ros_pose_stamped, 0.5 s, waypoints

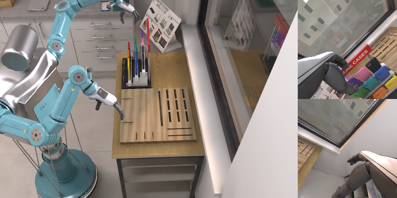R 538 -73 526, 0 0 -100, 100 0 0, 96, tips 15 -12 123, 21 106 124, 4 106 125. L 299 687 452, 2 1 -100, -93 -36 -2, 60, tips 15 -9 124, 21 -84 126, 4 -84 125. Base. Camera 967 -732 1466, -24 62 -75, 94 35 0
right_pose: {position: {x: 0.5385, y: -0.0731, z: 0.5256}, orientation: {x: -0.707, y: -0.707, z: -0.001, w: 0.000}}
right_gripper: {position: 0.0960}
right_thumb: {thumb_x: 0.0150, thumb_y: -0.0120, thumb_z: 0.1231}
right_index: {index_x: 0.0212, index_y: 0.1056, index_z: 0.1243}
right_middle: {middle_x: 0.0040, middle_y: 0.1063, middle_z: 0.1253}
left_pose: {position: {x: 0.2991, y: 0.6870, z: 0.4521}, orientation: {x: -0.824, y: 0.566, z: -0.003, w: 0.010}}
left_gripper: {position: 0.0599}
left_thumb: {thumb_x: 0.0153, thumb_y: -0.0095, thumb_z: 0.1244}
left_index: {index_x: 0.0209, index_y: -0.0844, index_z: 0.1256}
left_middle: {middle_x: 0.0043, middle_y: -0.0843, middle_z: 0.1251}
base: {forward: 0.0000, left: 0.0000, turn_left: 0.000}

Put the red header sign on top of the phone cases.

finished: true
